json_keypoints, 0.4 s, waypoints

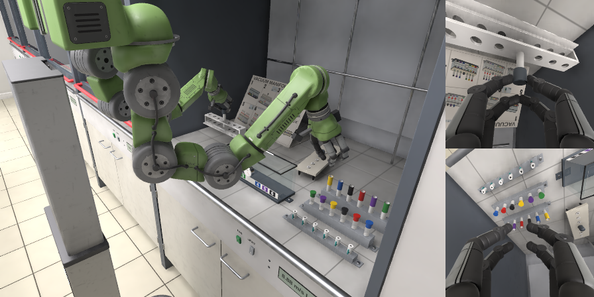R 545 -365 267, 40 -15 -91, 34 94 0, 23, tips 18 -20 147, 18 19 147, -18 19 147, -18 -19 147. L 719 385 171, 62 27 -74, -40 92 0, 17, tips 18 16 146, 18 -17 146, -18 -5 142, -18 5 142. Base. Camera -170 -800 695, 53 72 -46, 80 -60 -1
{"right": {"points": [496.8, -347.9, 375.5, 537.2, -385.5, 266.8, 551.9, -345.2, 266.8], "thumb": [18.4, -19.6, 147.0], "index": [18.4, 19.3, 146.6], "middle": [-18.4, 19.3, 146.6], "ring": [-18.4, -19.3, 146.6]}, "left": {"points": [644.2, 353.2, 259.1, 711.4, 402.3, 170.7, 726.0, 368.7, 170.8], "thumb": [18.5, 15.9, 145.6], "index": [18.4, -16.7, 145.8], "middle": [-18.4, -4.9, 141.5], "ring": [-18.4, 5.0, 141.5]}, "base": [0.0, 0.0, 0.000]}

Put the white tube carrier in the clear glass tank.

{"right": {"points": [496.2, -348.7, 375.5, 536.8, -386.1, 266.8, 551.5, -345.8, 266.8], "index": [18.4, 19.6, 146.7], "middle": [-18.4, 19.6, 146.7], "ring": [-18.4, -19.6, 146.7]}, "left": {"points": [597.6, 233.3, 351.5, 667.3, 274.9, 262.5, 676.0, 254.9, 262.7], "thumb": [18.4, -9.7, 132.6], "index": [18.4, 18.7, 126.0], "middle": [-18.4, 18.0, 127.4], "ring": [-18.4, -18.0, 127.4]}, "base": [0.1, 0.0, 0.000]}
